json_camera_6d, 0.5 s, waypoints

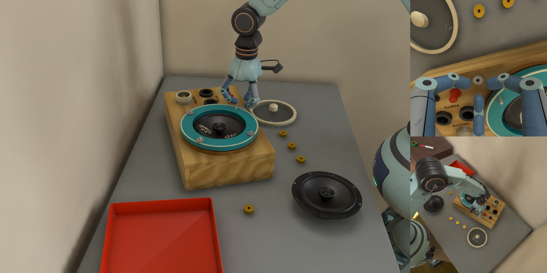R 110 -96 1139, -1 82 58, -54 48 -69, 28, tips 0 -22 132, 18 11 132, -19 11 132. Base. Camera 688, 1 -82 -58
{"arm": {"position": [0.110, -0.096, 1.139], "rotation": [0.842, 0.316, -0.437, -0.540, 0.483, -0.690], "gripper": 0.028, "thumb": [0.000, -0.022, 0.132], "index": [0.018, 0.011, 0.132], "middle": [-0.019, 0.011, 0.132]}, "base": [0.000, 0.000, 0.000]}

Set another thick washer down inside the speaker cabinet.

{"arm": {"position": [0.053, -0.117, 1.094], "rotation": [0.699, 0.417, -0.580, -0.715, 0.401, -0.573], "gripper": 0.029, "thumb": [0.000, -0.022, 0.133], "index": [0.019, 0.011, 0.132], "middle": [-0.019, 0.011, 0.132]}, "base": [0.000, 0.000, 0.000]}
